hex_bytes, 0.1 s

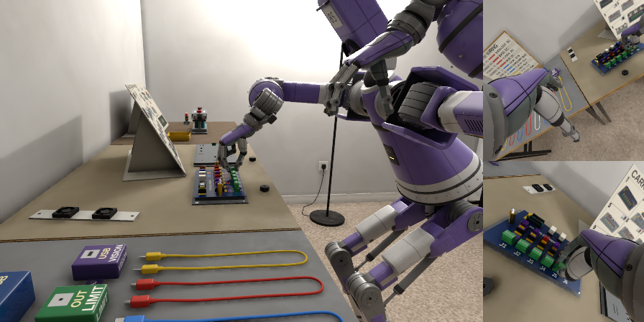R -24 273 926, -1 100 0, -99 -1 -12, 6, tips 14 36 124, 24 57 125, 7 57 125, -10 43 56. L 224 58 602, 0 100 0, 99 0 10, 96, tips 15 12 123, 21 -106 124, 4 -106 125, -13 -107 122. Base. Camera 317, 0 26 96, 100 -1 0

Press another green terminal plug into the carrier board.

800801813800800800FFF7FF80E7F3800800800800800800800800800800800800800800800000800800800800800800800800800800800800800800800
